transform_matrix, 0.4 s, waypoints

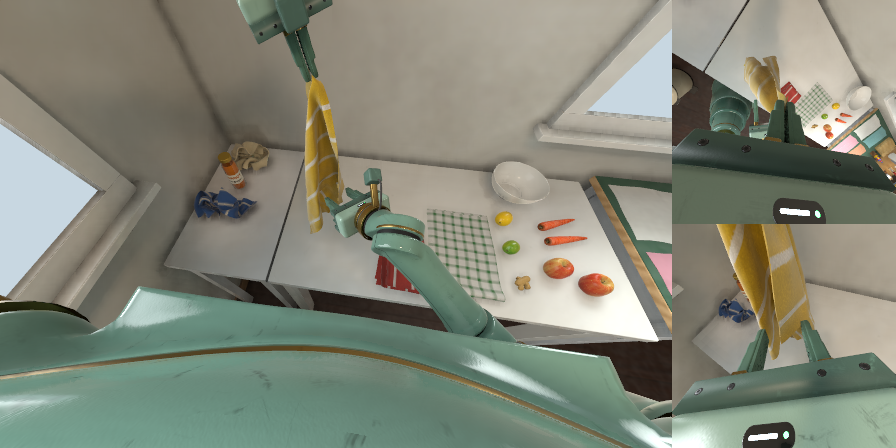R 411 45 318, 69 54 -49, 62 -78 1, 46. L 491 112 551, 17 -20 -96, 47 -84 26, 3. Base. Head 8 60. Camera 94 10 745, 50 7 -87, 14 -99 0
right matrix: 0.378 0.620 0.688 0.411 0.304 -0.784 0.540 0.045 0.874 0.005 -0.485 0.318; gripper: 0.046
left matrix: 0.864 0.473 0.174 0.491 0.501 -0.841 -0.202 0.112 0.051 0.262 -0.964 0.551; gripper: 0.003
base: 0.000 0.000 0.000
head: 0.140 1.046

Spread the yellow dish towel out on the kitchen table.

right matrix: 0.378 0.620 0.687 0.411 0.304 -0.784 0.540 0.045 0.874 0.005 -0.485 0.318
left matrix: 0.863 0.474 0.174 0.491 0.502 -0.841 -0.202 0.112 0.051 0.262 -0.964 0.551; gripper: 0.000
head: 0.145 1.044
